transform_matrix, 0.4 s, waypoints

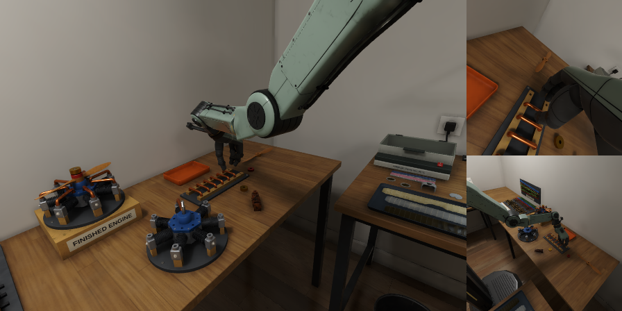R 679 -277 69, 0 0 -100, -1 -100 0, 37, tips 19 28 148, 31 84 150, 8 84 150, -13 49 79. Base. Camera 52 380 475, 62 -68 -38, -75 -66 -5
matrix: 1.000 -0.007 0.000 0.679 -0.007 -1.000 0.004 -0.277 0.000 -0.004 -1.000 0.069; gripper: 0.037; thumb: 0.019 0.028 0.148; index: 0.031 0.084 0.150; middle: 0.008 0.084 0.150; ring: -0.013 0.049 0.079
base: 0.000 0.000 0.000

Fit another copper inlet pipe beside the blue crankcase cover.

matrix: 1.000 -0.006 0.000 0.679 -0.006 -1.000 0.004 -0.277 0.000 -0.004 -1.000 0.067; gripper: 0.035; thumb: 0.019 0.030 0.148; index: 0.031 0.082 0.150; middle: 0.008 0.083 0.150
